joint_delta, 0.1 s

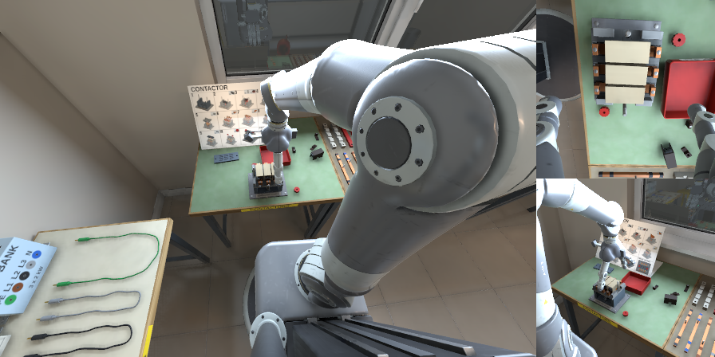R joints -53 2 -39 121 -17 67 -8, 455 98 166, 2 0 -100, 100 4 2, 152, tips 0 -91 176, 30 125 157, 0 90 178, -30 124 157. Torso joints 645. Base. Head -3 56. Camera 11 152 702, 56 -3 -83, -6 -100 0

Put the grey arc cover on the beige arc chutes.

R498522507473512512503499t500502500i500500499m500497500r500501500 B500500500
